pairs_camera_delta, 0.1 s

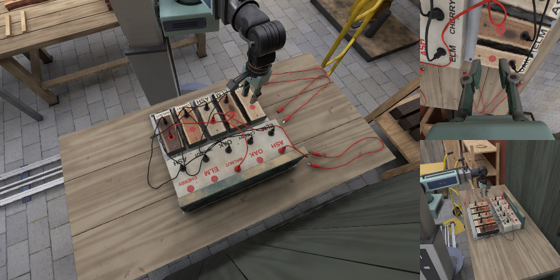R 135 -152 731, -1 42 91, -63 -71 32, 30. Base. Camera 1606, -1 -41 -91

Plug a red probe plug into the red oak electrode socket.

position x=+67 y=-18 z=+16 rotation rx=-6.5 ry=-7.7 rz=+3.0 | base forward=+0 left=+0 turn_left=+0.0
